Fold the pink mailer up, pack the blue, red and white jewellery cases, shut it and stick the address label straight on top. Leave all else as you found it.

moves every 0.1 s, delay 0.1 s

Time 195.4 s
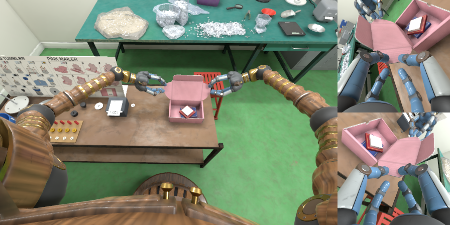C559 R567682402413550502499494600040t500470679i529500678m500529679r471500678e636611303 L492682407588548503498509400040t500529679i529500679m500470679r470500679e375622320

R493499499 L508498498499503501500
hold
hold
Rt500503500i498500500m500498500r502500500 Lt500497500i498500500m500502500r503500500
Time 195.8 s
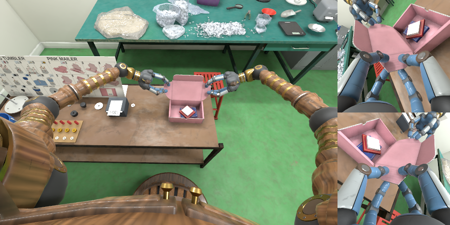C559 R565682402413550503500494600040t500470679i529500678m500529679r471500678e636611302 L494682406587549498494507400040t500529679i529500679m500470679r470500679e377621323

Rt500505500i496500500m500495500r504500500 L500500500t500495500i496500500m500505500r505500500
Rt500505500i496500500 Lt500495500i496500500r505500500
Rt500505500i496500500m500495500r504500500 L500499499t500495500i495500500m500505500r505500500
Rt500505500i496500500m500495500r504500500 Lt500495500i495500500m500505500r505500500
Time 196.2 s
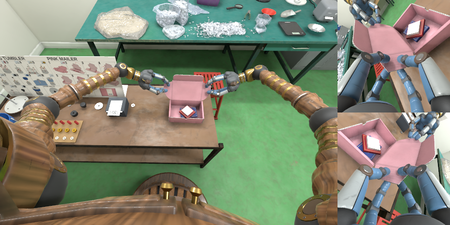C559 R565682403413550503500494600031t500475679i526500679m500525679r474500679e636611302 L494682406587549498494507400031t500524679i526500679m500474679r475500679e377621323

Rt500505500i495500500m500495500r504500500 Lt500495500i495500500m500505500r505500500
Rt500505500i495500500m500495500r505500500 Lt500495500i495500500m500505500r505500500
Rt500505500i495500500m500495500r505500500 Lt500495500i495500500m500505500r505500500
Rt500505500i495500500m500495500r505500500 Lt500495500i495500500m500505500r506500500
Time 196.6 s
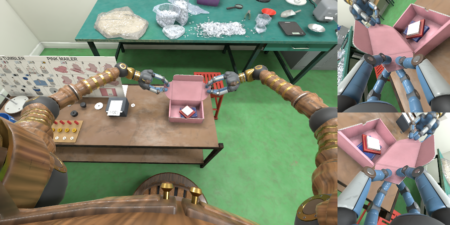C559 R565682403413550503500494600019t500481679i521500679m500520679r479500679e636611302 L494682406587549499494507400019t500518679i520500679m500480679r480500679e377621323

Rt500505500i495500500m500494500r505500500 Lt500495500i495500500m500506500r506500500
Rt500506500i494500500m500494500r505500500 Lt500494500i494500500m500506500r504500500
Rt500506500i497500500m500494500r503500500 Lt500494500i500500499m500506500r501500499
Rt500501499i500500499m500496499r500500499 Lt500500499
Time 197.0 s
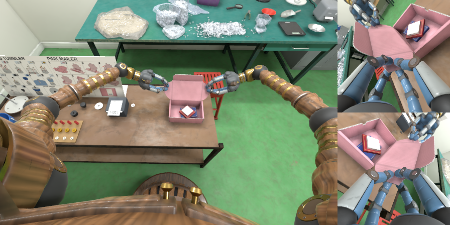C559 R565682403413550503500494600007t500487680i516500680m500514680r483501680e636611302 L494682406587549499494507400008t500513680i516501680m500485680r484499680e377621323

Rt500504497i493500496m501493495r507499496 Lt500496496i493499496m500507495r510501495
R499499499t500508495i488500493m501487492r513499493 Lt500492494i487499494m501512491r516502492
Rt500511493i484501491m501485490r516499491 Lt500488494i483499492m501515490r518501491
Ri487502493r514499492 Lr515502492
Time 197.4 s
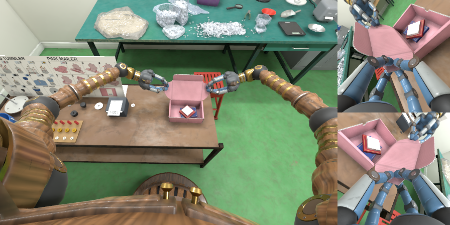C559 R564682403413550503500494600004t500489679i513499678m499512679r486501678e636611302 L495682406587549498494507400004t500511678i513501678m500487678r487498679e377621323

Rt500510494m501485491r513498493 Li486499492
hold
Lr514503492
hold
R500498499500501499500e500495503 L500499499500500501500
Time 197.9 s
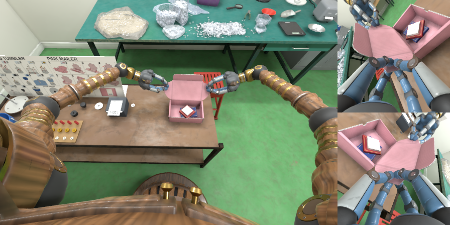C559 R564682403413550503500494600004t500489678i513499678m499512679r486501678e636611303 L495682406587549498494507400004t500511679i513501678m500487679r487498679e377621323

R499496496499505495500 L501496496499497506500
R498493493498510490500 L502493493499493510500
R496491490499513488500i489503494r512497493 L503491491499490512500
R495491490499513488500 L504491490499489512500
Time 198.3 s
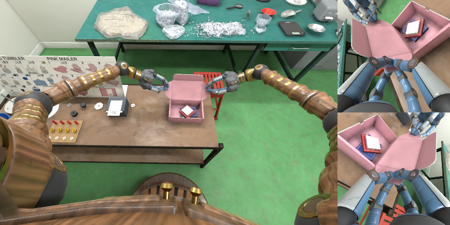C559 R564680401421560512512495599003t500489678i512499678m499512678r486501678e645603296 L495681404580559505502505400004t500511679i512501678m500488678r487498679e371610325

R494491490499513489500 L505492490500489512500e493453518
R493492491499513489500e513463498 L506493490500489511500r514504492e500453521
R492494492500511490500e508468502 L508493491500490510500e506453522
R491495493500509492500e502471507 L508494492501491509500e511459522
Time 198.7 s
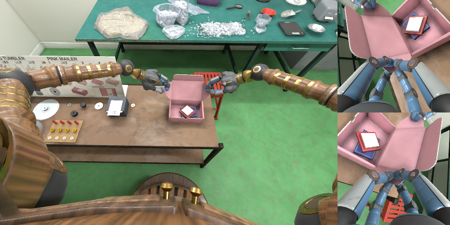C559 R562678398437573526531492595003t500489678i512500677m499512678r487501678e652587294 L497678401566572518519507402003t500511679i512501677m499488678r487499679e369589333

R490496494500509492500e499469511 L509495492501492508500e513473517
R490495494500509492500i491503494m502485491r512496493e494464516 L509495493501491507500e512489512
R489495494500508492500 L509496493501491507500m503514492e509506506
R490496495500508493500 L508496494501492507500e508516503
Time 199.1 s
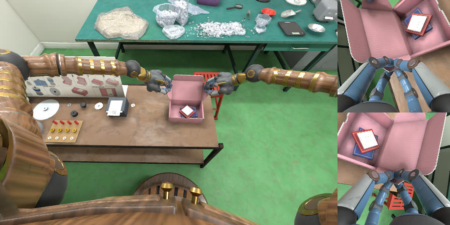C559 R559677396448579533541489590003t500489678i512500677m498511678r487500678e651569300 L499677399557578526530511405003t500511679i511501677m498488678r487499679e372583337

R490497497500507494500 L508497496500492506500e510520503
R491497498499506494500i491502496m504486492e475463526 L508498497500493506500e513516506
R491497498499506494500e479476520 L508498498501494506500m505513493r513503493e514510508
R491498497500506495500e488493512 L509498497501494506500e515506510
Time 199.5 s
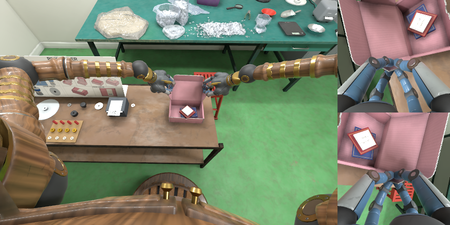C559 R557676394460583538551485585004t500488679i511500678m497511678r487499678e642551309 L502676398545583533540515410004t500511679i511500677m498488678r487500679e376588338

R491498497500506495500t499511494m506486492r512499494e496508506 L509498496501493505500e516506510
R491499497500506494500t499511494i488500493e498514505 L509498496501493505500t500489493m507514492e516506510
R491498499500506495500t499508495i491500494m504489493r509499495e496513506 L509498497500494505500t500492495i491500495m504510494r510502495
R492498499501505496500t500503498i497500498m502496498r503500498e494509507 L507499497500496504500t500497498i497500498m502504498r504501498
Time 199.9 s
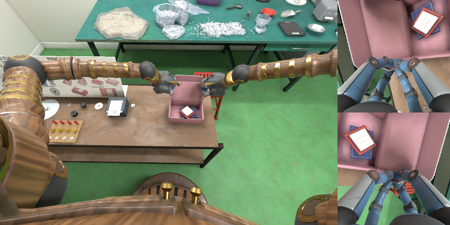C559 R555676394469586541557482580004t500488679i511500677m496512678r486499678e642555310 L503676397536585538548518414004t500512679i511501677m497488678r487500679e381590342

R494498499t500499500i501500500m501500500r500500499e496505505 L505499497t500501500i501500500m501500500r499500500
R497499499500497501500t500499500i502500500m501501500r499500500e497499503 L500499498500502499500t500501500i501500500m501499500r499500500
R502499500500494503500i501500500m502500500r501500500 L496499499500506497500t500499500m502500500
R506499499500493504500m502500500r501500500e501493498 L493499499500507496500t500500499i501500499m502500499
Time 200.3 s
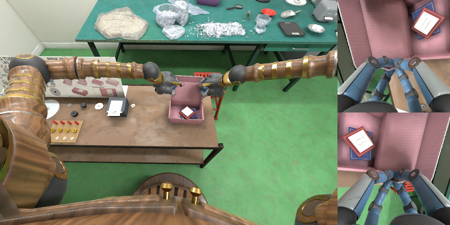C559 R554676393468586541555482581008t500486679i513500678m494514679r484500679e642554310 L504676396537585537546518413008t500513680i513501678m495486679r484500680e380590341

R507499499500493505500t500496499i503500500m502503499r497500499e502494497 L492499499500507495500t500504499i504500499m502496499r497500499
R508499498500492505500t500488499i510500500m504511499r489500499e503497496 L492499499500508495500t500512499i510500501m504489500r491500499
R509498498501492505500t500482499i516500501m505519499r481500499e508506492 L491498499499508495500t500517499i516500502m505481500r483501498
R509498497501492505500t500487501i515500502m506521500r480500500e515519485 L490498498499508494500t500513500i515500502m505479500r481501498
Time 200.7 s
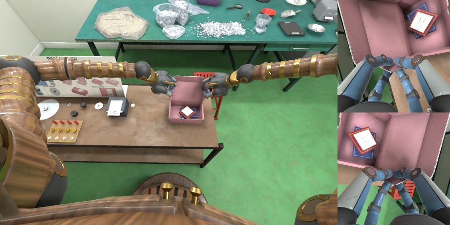C559 R558675393457582537546485588035t500472678i524500678m499526677r471500677e645553306 L500675396548582531536514408035t500527678i524501678m500473678r473500678e374587337

R510498496500492505500t500498500i505500501m502506501r491500500 L490498497500509494500t500501500i503500501m502495501r490501499
R511498495500490506500t500498500i505500500m500503501r496500501 L488498496500509493500t500502500i504500500m500499501r496500501
R513496494500488507500t500498500i504500500m499499501r502500501 L486496495500510492500t500503500i504499500m499501501r501500502
R514496492499488508500r503500501 L483496494501511491500r502500501
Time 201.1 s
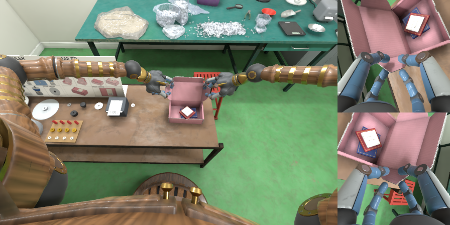C559 R563673390444578529533489594044t500469679i531500679m500532678r465500678e654570294 L495673394561576524523512403044t500531678i531500679m501468679r466500679e367582333

R514496494500488508500 L483497495501511491500i503500500m499499500e484502484
R514497495500488508500 L484498497501509491500i501500500e484526477
R513498496500488507500 L485499498501509491500e485543471
R513499497500488507500 L485499497501509490500e489551468
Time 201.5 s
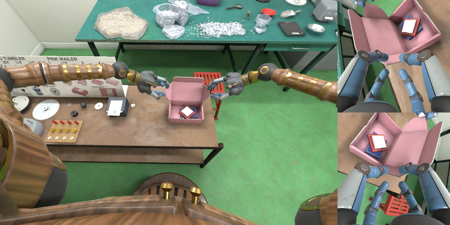C559 R569672388431571517517492598045t500468679i532500679m500532679r467500679e657588285 L488673393573567516511511401045t500532679i532500679m500467679r467500679e359590323

R516502502501487510500 L484502502502509489500e495556468
R518506507502485513500 L484506508503508488500e504561470
R518509511502485515500 L485508511503507487500e512559474
R513510512502487513500 L489508511503505488500e517548483
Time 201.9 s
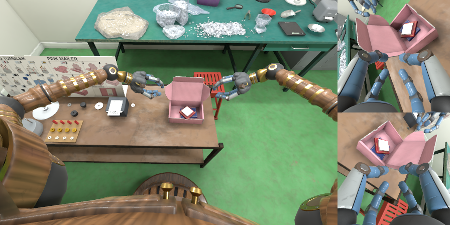C559 R575674391418557505499491600045t500468679i532500679m500532679r467500679e650604288 L483674396584553510503513401045t500532679i532500679m500467679r467500679e359614309

R506510511501490510500 L493509511503504489500e518537491
R503509510501491509500 L497508510502503490500e520531496
R503509511501492509500 L498508510502502491500
R502508511501493508500 L498508509502502492500
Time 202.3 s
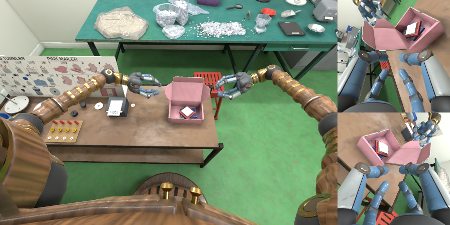C559 R578677395410543494487488598045t500468679i532500679m500532679r467500679e637612301 L481678401592539507500517401045t500532679i532500679m500467679r467500679e367628306

R499507509501494506500 L500506507502502493500
R497505506501496504500 L502504505501501494500
R496504506501497503500 L504504504501501495500
R497503507500497503500 L504504505501501495500
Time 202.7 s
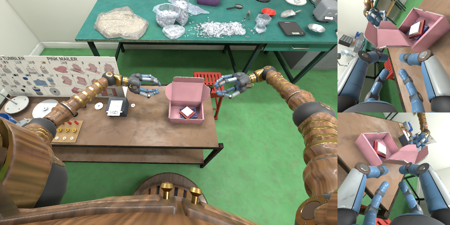C559 R578680399407535488481484597045t500468679i532500679m500532679r467500679e623614313 L482680404595529505499519402045t500532679i532500679m500467679r467500679e374635306

R495503504500497504500 L503504505501501495500
R494501500 L502502503
R495499497500499500500
L501498498
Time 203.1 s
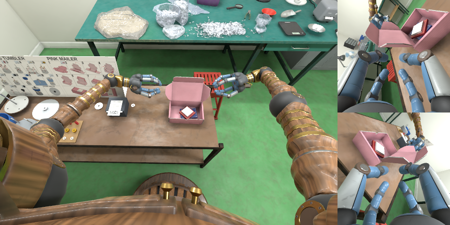C559 R577681400406532486480484597045t500468679i532500679m500532679r467500679e608614322 L483681405597526504499519402045t500532679i532500679m500467679r467500679e378637307

L501499498500500500500
hold
hold
hold
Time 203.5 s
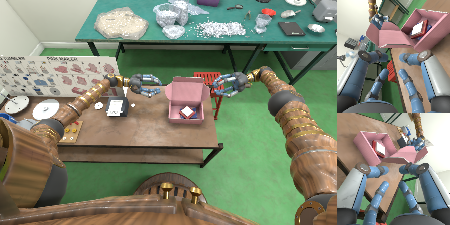C559 R577681400406532485479484596045t500468679i532500679m500532679r467500679e607613323 L483681405597526504499519402045t500532679i532500679m500467679r467500679e378638307

hold
R499497495
hold
R499498495
hold
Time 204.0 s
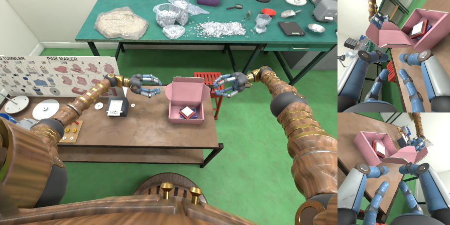C559 R576681400406532485479484596045t500468679i532500679m500532679r467500679e610614321 L483681405597526504499519402045t500532679i532500679m500467679r467500679e377638307

hold
R493498495501500501500 L505499497501500499500
R488498493502501501500 L510499494503500499500
R483497491503501501500 L516498492503502499500e506504502
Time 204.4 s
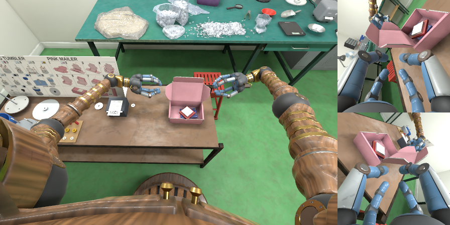C559 R575681399406532485479483596045t500468679i532500679m500532679r467500679e617615316 L484681404597525504499520402045t500532679i532500679m500467679r467500679e378639306

R478497491504502502500 L522497491503503499500e509502506
R476498493 L523498493502504499500e511500510
R479497495 L520498495501505500500e511497515
R481498498 L518498498500506501500
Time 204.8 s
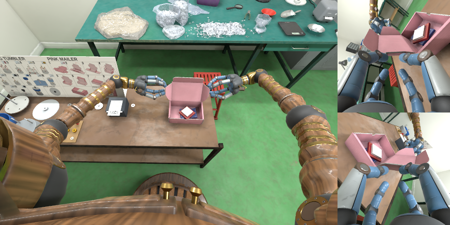C559 R565680397406531488481479596045t500468679i532500679m500532679r467500679e624619308 L493681401597524500495524403045t500532679i532500679m500467679r467500679e381639310

R481499499 L519498498500507502500
R481499499 L519498499500508503500
R482499499 L518498499500508503500
R483499500 L517498500499508502500
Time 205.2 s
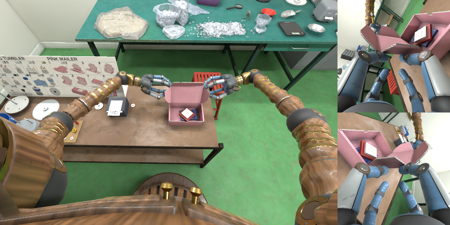C559 R557680397405530488481479596045t500468679i532500678m500532679r467500679e624621307 L501680401596527489483523404045t500532679i532500678m500467679r467500679e387635319

R484499500t500501500r501500500 L516499500499508502500m500501500
R487499500t500505500i496500500m500496500r505500500 L513499500500507502500t500496500i496500500m500505500r504500500e516488521
R490499499 L510498499500505501500
R494499499t500505500i496500500m500495500r505500500 L505499500t500496500i495500500m500505500r504500500
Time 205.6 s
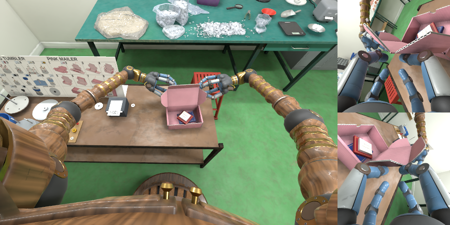C559 R551680398405530488481479596040t500471679i530500679m500531679r470500679e622622307 L507680400593529478472522407041t500530679i531500679m500470679r469500679e394631327

R497499499t500505500i496500500m500495500r505500500 L502499500500501501500t500496500i495500500m500505500r505500500
Rt500505500i496500500m500495500r505500500 Lt500496500i495500500m500505500
R500500499t500505500i496500500m500495500r505500500 Lt500496500i495500500m500506500r505500500
R500500500t500505500i496500500m500495500r505500500 L500500499t500496500i495500500m500506500r505500500
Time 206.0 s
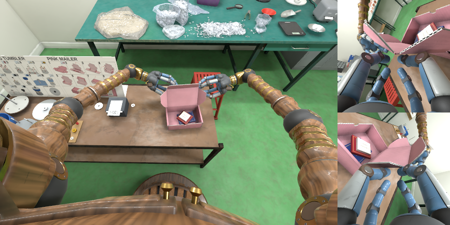C559 R550680398405530489482479596028t500477679i525500678m500525679r476500679e622622308 L508680401593530477470521407030t500525679i525500679m500476679r474500679e394631328

Rt500505500i496500500m500495500r505500500 L500500500t500496500i495500500m500506499r505500500
Rt500505500i496500500m500495500r506500500 Lt500496500i495500500m500506499r505500500
R500499499t500505500i496500500m500495500r506500500 Lt500496500i495500500m500506500r505500500
Rt500505500i496500501m500494500r506500500 L501499499t500496500i495500500r505500500
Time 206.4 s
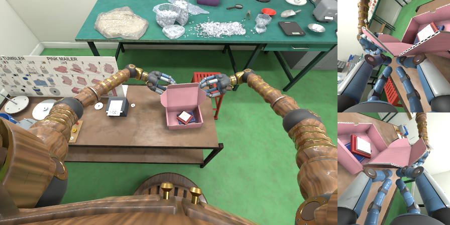C559 R550680398405530489482479596016t500484679i520500679m500519679r482500679e622622308 L508680401593530477470521407018t500520679i519500679m500483679r480500679e395631328

R500499500t500505500i496500501m500494500r506500500 L500500500t500496500i494500500m500505500r505500500
Rt500505500i495500500m500494500r506500500 L500500500t500496501i494500500m500506500r506500500
R500500500t500505500i494500499m500494499r507500499 Lt500495500i494500499m500506499r506500499
Rt500506499i494500499m500494499r507500498 Lt500495500i494500499m500506499r506500499
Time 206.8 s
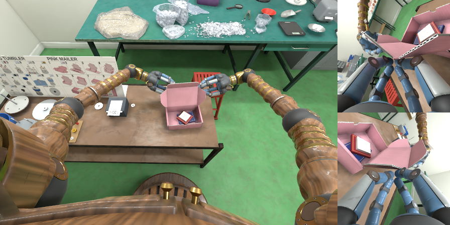C559 R550681399405530489482479596004t500489680i515500679m500513680r487500680e621622308 L508681401593530477470521407006t500514679i513500680m500489680r486500679e395631329

Rt500505499i494500499m500493499r507500498 L500499500t500494499i493500499m500506499r506500499
Ri493500499 Lt500494499r506500499
Ri492500499 Lt500493499r507500499
R500499499t500506497i493500496m500492496r509499495 L500500499t500495497i491500495m501509495r508500496
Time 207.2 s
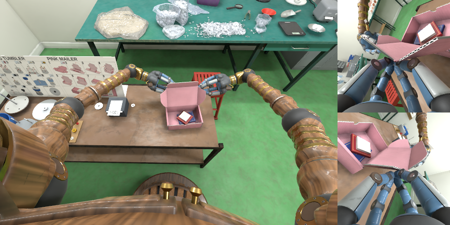C559 R550681399405530489482479596001t500490681i513500681m500511681r488501682e621622308 L508681402593530477470521407003t500512680i511500681m499489681r488500681e395631329

Rt500507497i493500495m500491495r510499495 Lt500494496i489500495m500510495r509500495
Lt500493496m500510495r510500495
R499499499i492500496r510500495 Lt500493497
Rt500505496i492500496r509500495 Li491501495m500509495r509500495
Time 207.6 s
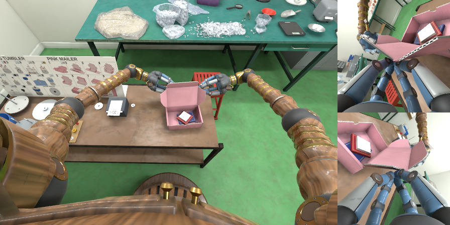C559 R550681399405530489482479596000t500491681i513500680m500510681r488501681e621622309 L508681402593530477470521407002t500511680i511500681m499490681r488500681e396631329

Ri493500496m500493496 Lt500494497r509500495
R500499499i492500496m500492495r509500495
R500499500t500506497 L499498499
R500499500r509501495 Lm499508495r508501495
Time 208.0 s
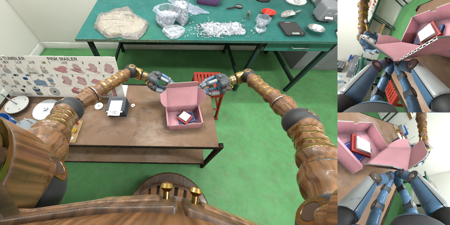C559 R550681399405530489482479596000t500491680i513500680m501510680r488501681e620622309 L508681402593530477470521407002t500511680i511500681m499490681r488500681e395631329

R500499499
Rt500505497m501492496 Li492501495
Rr508501496
R501499499i493500496 L498500499501499499500t500495497m500508496r508501496
R505499499501500498500 L493502498501495498500
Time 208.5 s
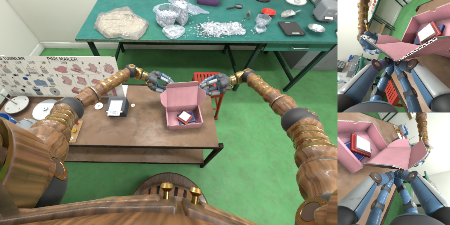C559 R550681399405530489482479596000t500491680i513500680m501511680r488501681e620622309 L508681402593530477470521407002t500511680i511500681m499490680r488501680e395631328

R509500498501501496500t500504497i494500496m501493496r507501496e506492501 L486504497500490497500t500496497i493501496m500506496r507501496
R514500497501503494500t500494499i503500498m501503498r497501498 L477505494500486497500t500505498i503500498m500496498r497501498
R518500496501505494500t500481500i516500499m501518499r482501499 L470504490501484498500t500517499i518500499m500482499r483501499e469517456
R520499495501508495500t500476500i522500499m501525499r475501499 L466502486501484500500t500522500i525500499m500474499r476501499e461507456
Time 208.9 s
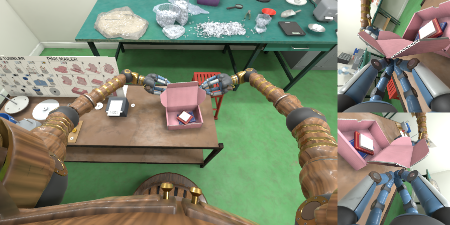C559 R555682399407537492483479596005t500488679i515500679m501512679r487501680e627619305 L501683401596526493487523403007t500514679i513500679m499488679r487501679e384638312

R519499494501509496500t500480500m500522500 L464500484500485503500t500519500e460500457
R519499492501509497500m499512500r488500500 L463498479499485506500i514500500m500488500r488500500e459493457
R519498491501508498500r496499500 L462495475499486509500i505500500r496499500e456481459
R519497490501507498500 L464493473498488510500t500501500i501500500e456471466
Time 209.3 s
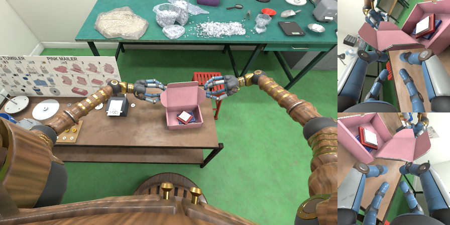C559 R563682397409542505495478597051t500464679i535500678m501535679r464502679e638620293 L485683394593532516509523403052t500536679i536500679m499465679r465502679e364635292

R515498491500506498500r500499500 L470494476498490508500t500499500i499500500e463468477
R511498494500504498500t500501500r501499500 L478496481499493506500
R506499497500502499500 L489497490499497504500
Ri499500500m499499500 L497499497i499500500m501501500r501499500
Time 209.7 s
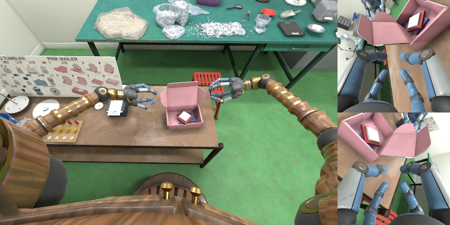C559 R570681395411544512502478597051t500464679i536500679m501535679r464501679e643619287 L473681386586543529520523405051t500535679i536500679m499464679r464501679e351623285

hold
hold
hold
hold
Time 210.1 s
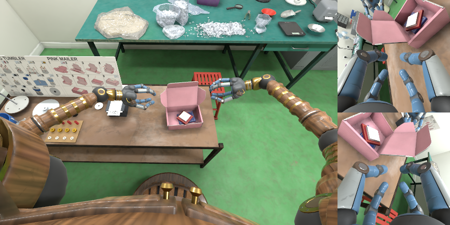C559 R570681394411544512502478597050t500465679i535500679m500535679r465500679e643619286 L472681385585544528520522405050t500535679i535500679m500465678r465500679e352623285

R501499498 L501499499
R503499498 L502499500 B499500502
R505499498500501500500 L504499502500501500500 B499499504
R506499498 L506499503 B498498506
